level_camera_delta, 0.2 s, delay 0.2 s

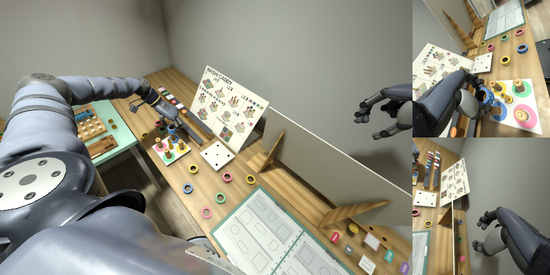R 388 283 254, 1 100 0, -8 0 100, 35, tips 15 22 124, 24 72 125, 7 71 125, -10 40 66, -22 39 60. L -167 583 514, 0 100 -1, -95 1 31, 37, tips 15 -21 124, 24 -73 125, 6 -73 125, -10 -43 56, -22 -42 51. Base. Head 30 52. Camera 725, 0 79 61, 100 0 0

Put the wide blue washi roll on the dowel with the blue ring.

R500500500500500500499t500500500i500500500r500500500l500501500 L489500520501498500486t501489498i499506499m500506498r500501500l500500500 B500500500 E499500
